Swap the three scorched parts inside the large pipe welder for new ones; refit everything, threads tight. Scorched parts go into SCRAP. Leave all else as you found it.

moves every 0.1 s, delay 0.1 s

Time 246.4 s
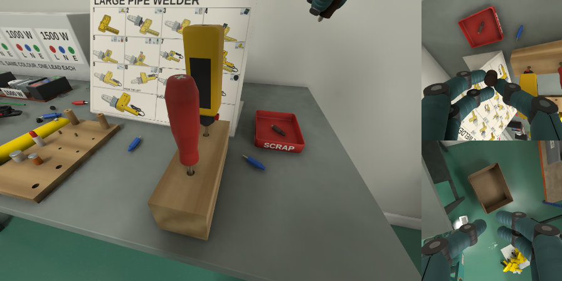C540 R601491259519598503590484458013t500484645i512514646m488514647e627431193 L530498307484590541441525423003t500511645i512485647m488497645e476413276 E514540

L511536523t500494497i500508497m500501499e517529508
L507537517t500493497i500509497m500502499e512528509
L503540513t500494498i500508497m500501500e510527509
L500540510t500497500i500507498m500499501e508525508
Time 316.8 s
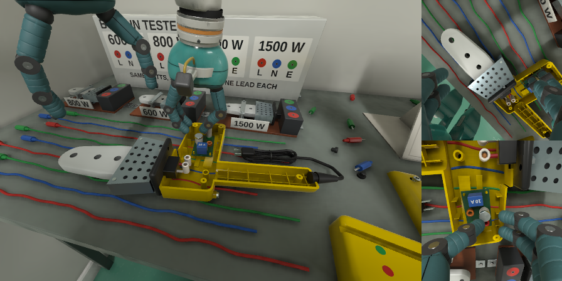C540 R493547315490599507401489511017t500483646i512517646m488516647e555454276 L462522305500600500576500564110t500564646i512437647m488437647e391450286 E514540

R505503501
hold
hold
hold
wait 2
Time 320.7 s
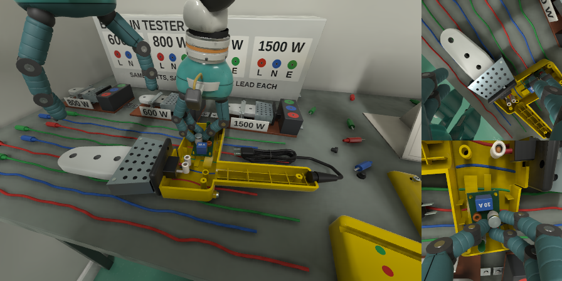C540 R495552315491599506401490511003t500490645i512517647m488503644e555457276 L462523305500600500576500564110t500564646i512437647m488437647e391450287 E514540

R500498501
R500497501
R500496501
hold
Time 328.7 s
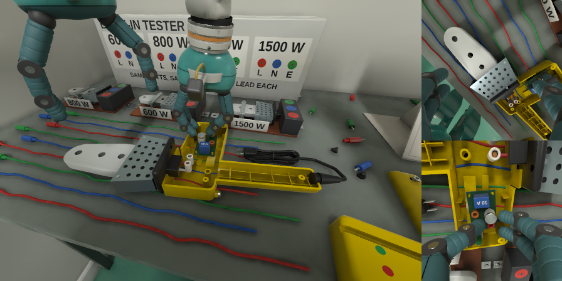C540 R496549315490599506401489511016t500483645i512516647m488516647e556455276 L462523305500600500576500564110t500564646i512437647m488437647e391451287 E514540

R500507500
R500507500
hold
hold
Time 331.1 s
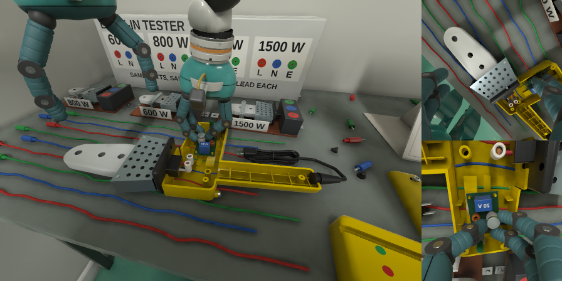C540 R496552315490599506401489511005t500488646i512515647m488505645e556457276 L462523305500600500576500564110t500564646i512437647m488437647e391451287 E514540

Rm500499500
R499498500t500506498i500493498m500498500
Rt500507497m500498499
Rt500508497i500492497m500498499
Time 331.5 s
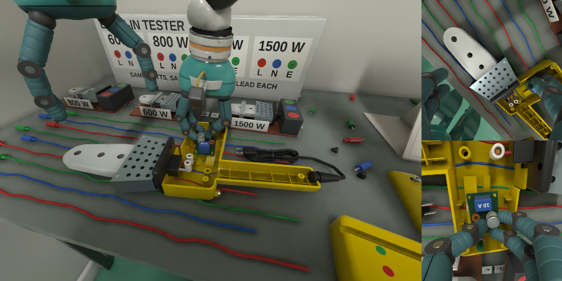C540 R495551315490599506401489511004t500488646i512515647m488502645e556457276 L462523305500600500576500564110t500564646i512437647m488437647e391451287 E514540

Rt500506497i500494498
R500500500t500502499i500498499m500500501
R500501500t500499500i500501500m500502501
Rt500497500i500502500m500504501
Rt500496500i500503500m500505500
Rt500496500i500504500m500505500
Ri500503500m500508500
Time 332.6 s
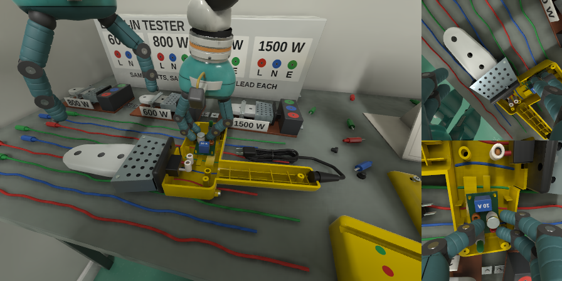C540 R495551315490599506401489511017t500482646i512517647m488515646e556457276 L462524305500600500576500564110t500564646i512437647m488437647e391451287 E514540

Ri500499500
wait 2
R499501500
R499501501t500505500i500496500m500496500
Rt500506500i500495500m500495500
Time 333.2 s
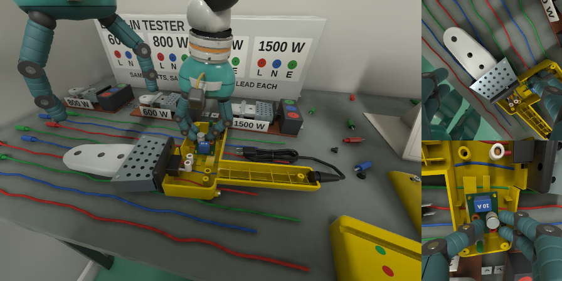C540 R495552315490599506401489511016t500483646i512516647m488516647e556457276 L462524305500600500576500564110t500564646i512437647m488437647e391451287 E514540

Ri500495500
Rt500501500i500500499m500495500
Ri500500499m500495500
Rm500495500
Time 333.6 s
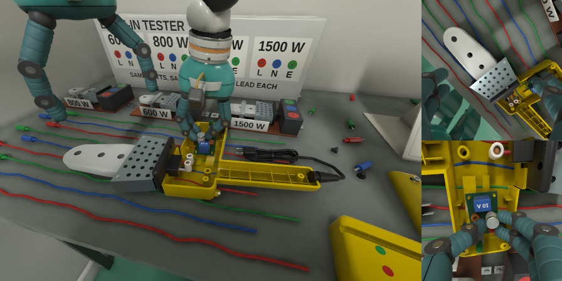C540 R495552315490599506401489511009t500486646i512515647m488509647e556457276 L462524305500600500576500564110t500564646i512437647m488437647e391451287 E514540

Rm500495500
Rt500504498i500498499m500499499
Rt500507497i500496498m500498498
Rt500510496i500493497m500496497
hold
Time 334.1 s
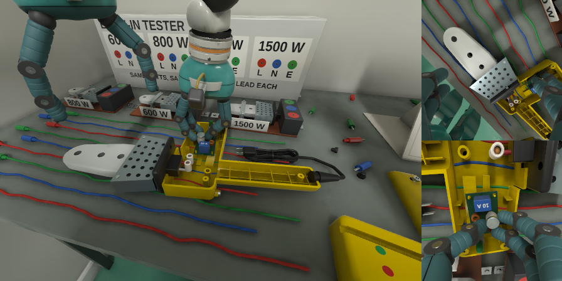C540 R495552315490599506401490511006t500487645i512515646m488506645e556458276 L462524305500600500576500564110t500564646i512437647m488437647e391451287 E514540

Ri500493498
Rm500499500
Ri500492498
Rt500507497
Ri500492497 L500500500
hold
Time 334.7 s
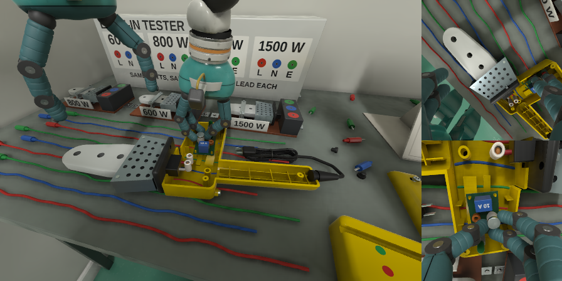C540 R495552315490599506401489511004t500488645i512515647m488503644e556458276 L462523305500600500576500564110t500564646i512437647m488437647e391451287 E514540

R500498500
hold
R499497500
hold
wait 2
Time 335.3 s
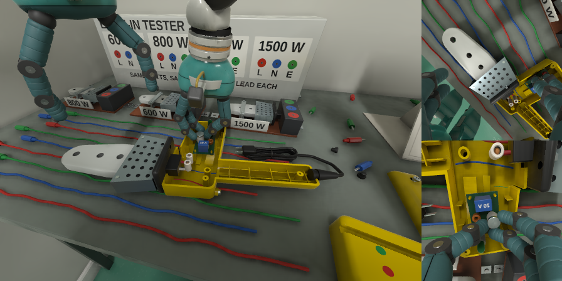C540 R495551315490599506401489511004t500488645i512515647m488503644e556457276 L462523305500600500576500564110t500564646i512437647m488437647e391451287 E514540

R500500500t500505498i500494498
R500501500t500502499i500498499
Rt500499500i500501500m500501500
Rt500498500i500502500m500503500
Rt500497500i500503500m500504500
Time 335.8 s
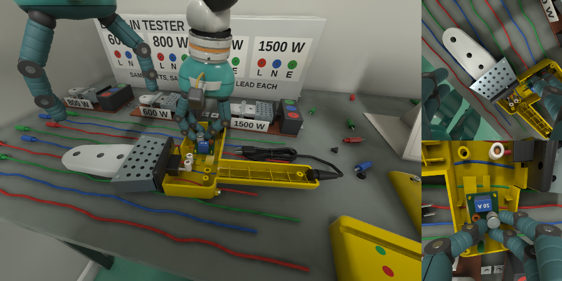C540 R495551316490599506401489511007t500486646i512516647m488503644e555457276 L462523305500600500576500564110t500564646i512437647m488437647e391451287 E514540

Rt500497500i500504500m500504501
Ri500502500
Ri500499500m500502500
Ri500497500m500506501
Rt500499500m500507501
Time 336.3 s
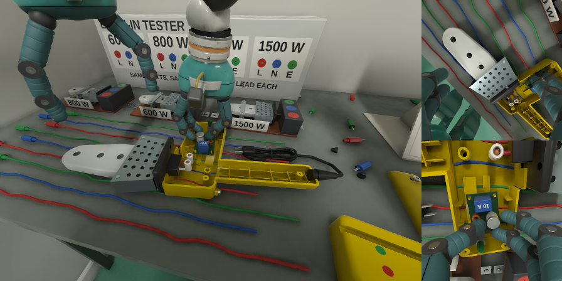C540 R495551316490599506401489511012t500484646i512519647m488507645e556457276 L462524305500600500576500564110t500564646i512437647m488437647e391451287 E514540

Rm500507502
Rm500505501
hold
hold
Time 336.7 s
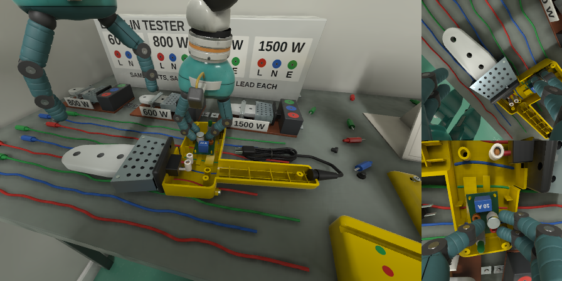C540 R495551316490599506401489511016t500483646i512517647m488514646e556457276 L462524305500600500576500564110t500564646i512437647m488437647e391451287 E514540

R500491500
R500482500
R503479498500499500500
R508481494500498499500m500501500
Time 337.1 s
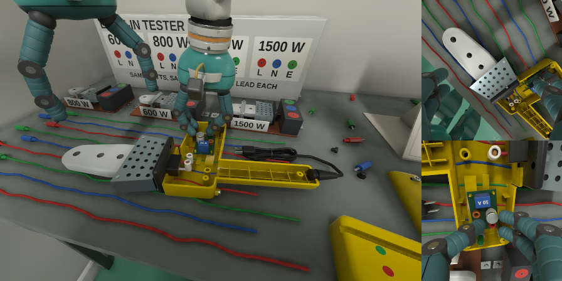C540 R495546315490599506401489511016t500483646i512516647m488515646e557453275 L462523305500600500576500564110t500564646i512437647m488437647e391451287 E514540

R520484489500494499500
R533489482500491500500
R541491477501489500500
R544491475501488499500
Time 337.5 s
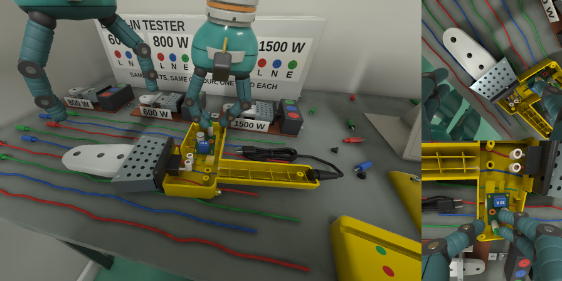C540 R506540309490599506401490501017t500483646i512516647m488516646e571445272 L462524305500600500576500564110t500564646i512437647m488437647e391451287 E514540

R544492475500488499500
R544493475500487499500
R544495475501486499500
R543497476501485499500
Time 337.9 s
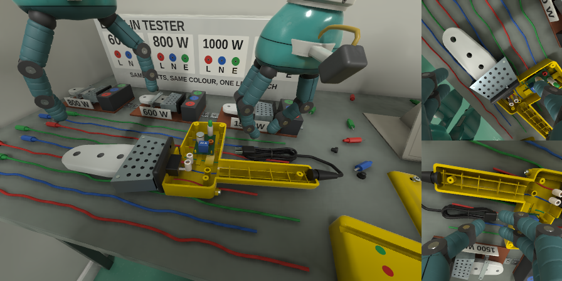C540 R528536297490599506403491478017t500483646i512516647m488516646e591440263 L462524305500600500576500564110t500564646i512437647m488437647e391451287 E514540

R541499477501483499500e535493474
R541500478501482499500
R541499478501482499500
R541500477501483499500
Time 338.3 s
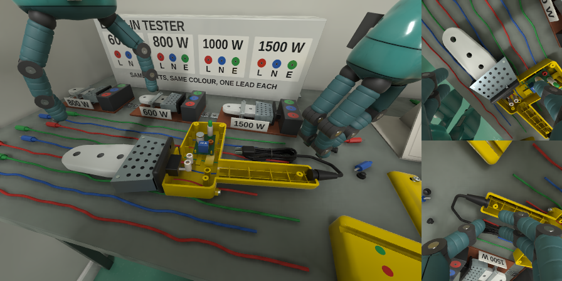C540 R547536287489599505412492453017t500483646i512516647m488516646e607438250 L461524305500600500576500564110t500564646i512437647m488437647e391451287 E514540

R541501477501482499500
R541501478501482499500
R540501478501482499500e523498463
R540502478501482499500
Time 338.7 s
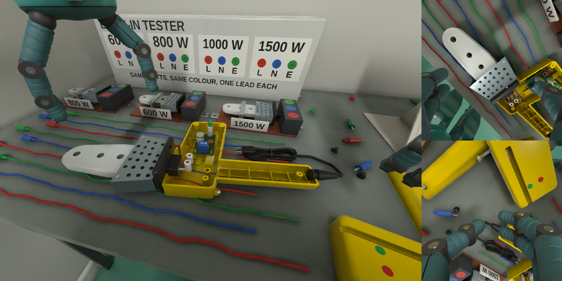C540 R563536278488599504425493434017t500483646i512516647m488516646e619438234 L462524305500600500576500564110t500564646i512437647m488437647e391451287 E514540

R542503477501484499500
R544506475501486499500
R545507476501487499500
R545508475501487499500
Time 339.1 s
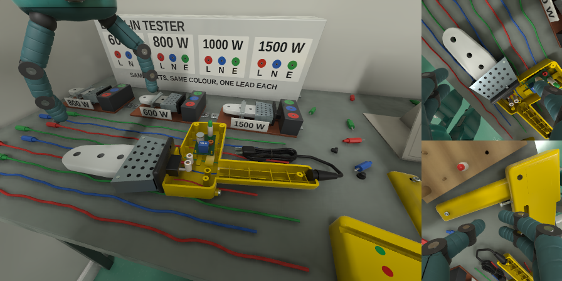C540 R581538267488599503443495418017t500483646i512516647m488516646e628440214 L462524305500600500576500564110t500564646i512437647m488437647e391451286 E514540

R545509475501488499500
R543508476501488499500
R535507481500490500500
R525505486500493500500
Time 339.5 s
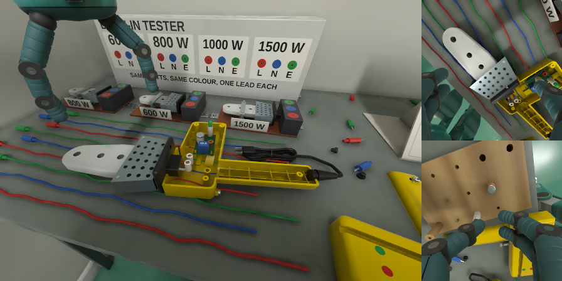C540 R600542257488599502459497409017t500483646i512516647m488516646e631442197 L462524305500600500576500564110t500564646i512437647m488437647e391451287 E514540

R513503493500496499500
hold
R500500500
hold
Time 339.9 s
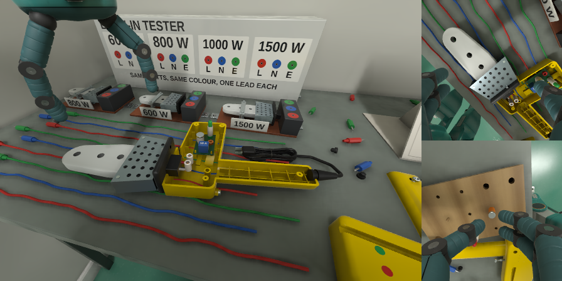C540 R605543254488599501463497407017t500483646i512516647m488516646e631442195 L462524305500600500576500564110t500564646i512437647m488437647e391451287 E514540

hold
hold
R500505500t500502499i500498499m500499500
R499511500t500507498i500494498m500496499
R499513500t500503499i500498499m500499499e501500510
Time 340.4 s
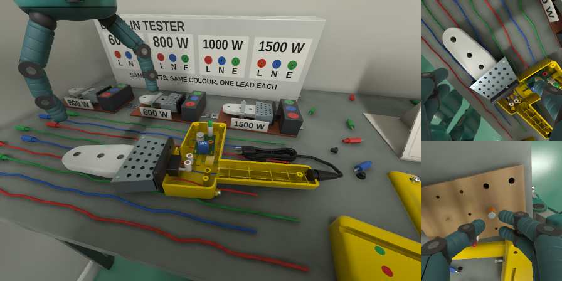C540 R605545254488599501463497407013t500485645i512515646m488515646e631443196 L462524305500600500576500564110t500564646i512437647m488437647e391451287 E514540

R500511500t500507497i500495498m500495498
R500506500t500497501i500502501m500501501
hold
hold
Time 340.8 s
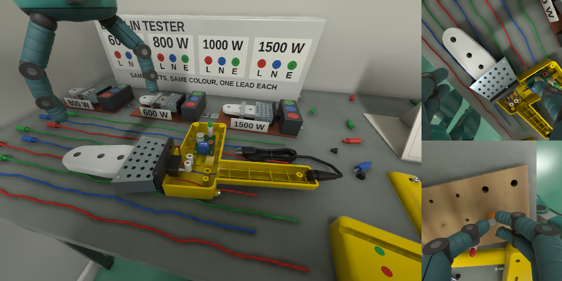C540 R605548254488599501463497407011t500486644i512513646m488514646e631443199 L462524305500600500576500564110t500564646i512437647m488437647e391451286 E514540

hold
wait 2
R500500501
hold
hold
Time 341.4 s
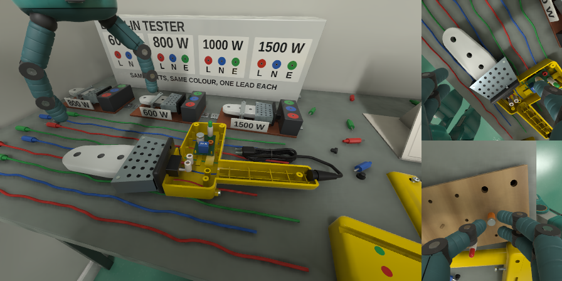C540 R605548254488599501463497407013t500484645i512515646m488515647e631443199 L462524305500600500576500564110t500564646i512437647m488437647e391451286 E514540

hold
R500503500
R500507499
R501508499500501501500
R501507500
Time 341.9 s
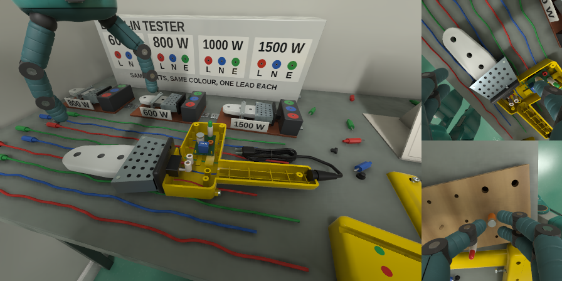C540 R605551254487599501463497407014t500484645i512515646m488515647e631444200 L462524305500600500576500564110t500564646i512437647m488437647e391451286 E514540

R500508500500500500500
R500507500
R500504500
hold
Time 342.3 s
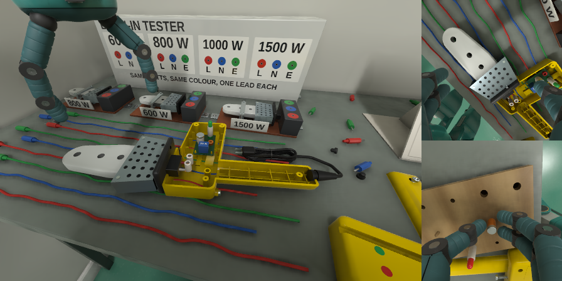C540 R605553254487599501463496407014t500484645i512515646m488515647e631445202 L462524305500600500576500564110t500564646i512437647m488437647e391451286 E514540

hold
hold
Rt500504500i500495500m500495500
hold
Rt500504500m500495500
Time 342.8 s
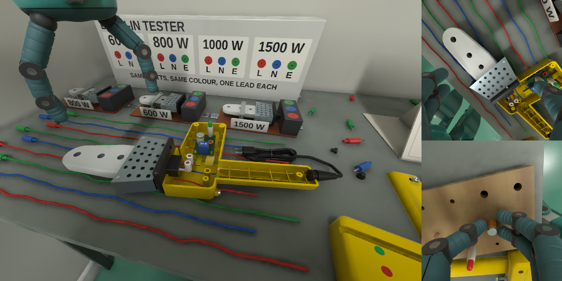C540 R605553254487599501463497407008t500487645i512511647m488512647e631445202 L462524305500600500576500564110t500564646i512437647m488437647e391451286 E514540

Ri500495500
Rt500499500i500495500m500500499
Ri500495500
Rt500502499i500500499m500497499
